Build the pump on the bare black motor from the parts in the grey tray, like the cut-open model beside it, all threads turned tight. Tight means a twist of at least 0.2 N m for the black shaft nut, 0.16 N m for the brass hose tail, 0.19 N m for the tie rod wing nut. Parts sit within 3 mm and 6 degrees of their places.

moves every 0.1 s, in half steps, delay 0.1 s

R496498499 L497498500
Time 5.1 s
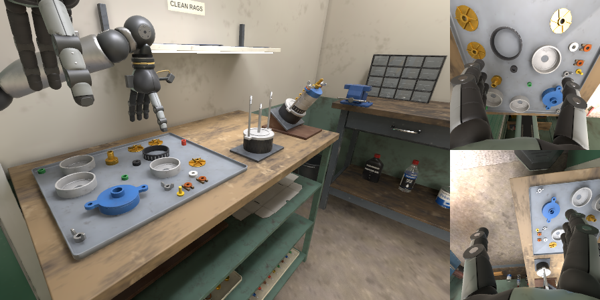C525 R450514323500600500429500570126t500425645i523574647m500574647r477574647e461422250 L446551411500600500571500430126t500576645i523426647m500426647r477426647e372523369

B500498501
B499493503
L497498498 B499486506
B498478509
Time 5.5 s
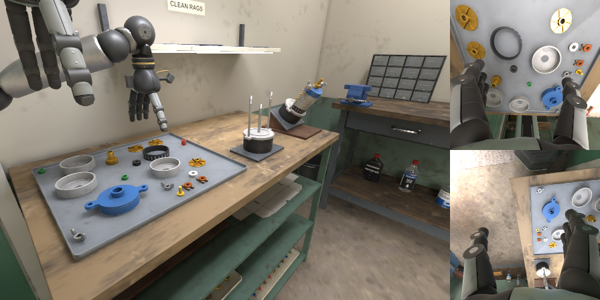C525 R451514323500600500428500570126t500425645i523574647m500574647r477574647e462422250 L446551411500600499571500430126t500576645i523426647m500426647r477426647e372523368

B498471512
R503500495 B497465515
B497460517
B496453520
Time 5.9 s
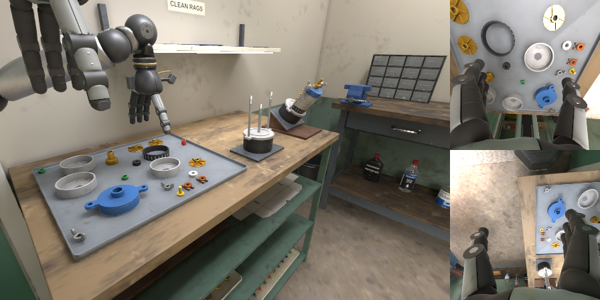C525 R458514317500600500426500567126t500425645i523574647m500574647r477574647e470422245 L449551405500600500574500433126t500576645i523426647m500426647r477426647e376523360

B496448522
B496445524
B496440526
B496438527
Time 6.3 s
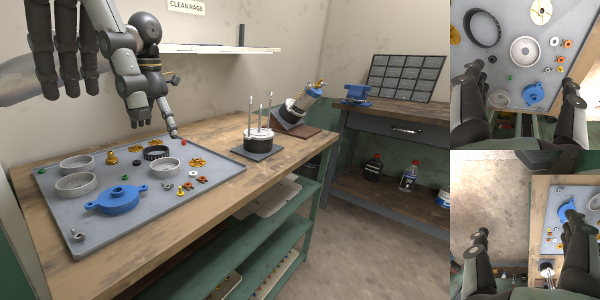C525 R470514307500600500421500562126t500425645i523574647m500574647r477574647e487422237 L455551394500600500579500438126t500576645i523426647m500426647r477426647e386523346

B495434528
B495432529
B495431529
B496433529
